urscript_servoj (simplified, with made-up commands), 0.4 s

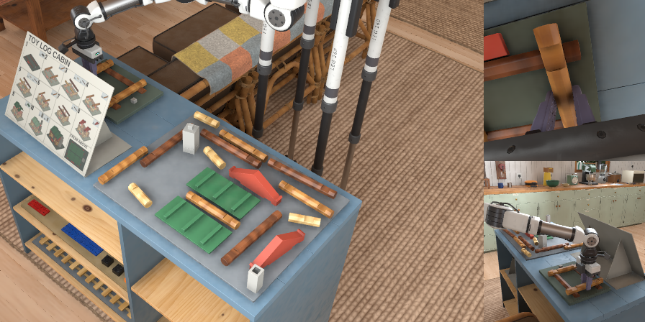R joints 77 90 -106 54 -79 78 -27, 661 -516 36, 0 2 -100, 5 -100 -2, 25. Torso joints 650. Base. Camera 1653 1036 1360, -55 -46 -70, -67 74 5
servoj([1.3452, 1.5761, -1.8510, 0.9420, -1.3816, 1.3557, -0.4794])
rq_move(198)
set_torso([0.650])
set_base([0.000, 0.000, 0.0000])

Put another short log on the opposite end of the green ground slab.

servoj([1.3410, 1.5659, -1.8543, 0.9326, -1.3838, 1.3496, -0.4831])
rq_move(255)
set_base([0.000, 0.000, 0.0003])
